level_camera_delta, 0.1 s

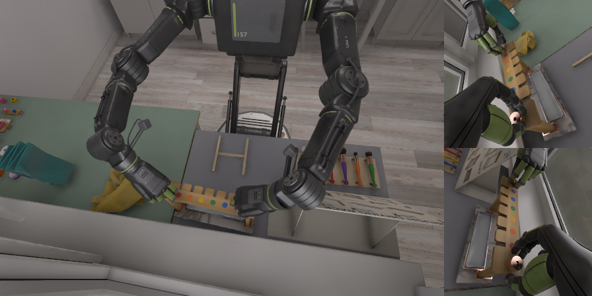R -224 657 234, 0 100 0, 81 0 -59, 33, tips 15 23 124, 24 70 126, 6 71 125, -10 40 66, -21 39 59. L 23 657 184, 0 100 0, 99 0 -12, 12, tips 11 -32 123, 22 -52 123, 6 -65 126, -10 -43 56, -22 -42 51. Base. Camera 871, -7 87 49, 100 8 0

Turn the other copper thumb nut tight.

R500500500500500500499t500500500i500500500m501500500r500500500l500500500 L500499500500500500488t500478492i499505497m499518492r500500500l501501500 B500500500
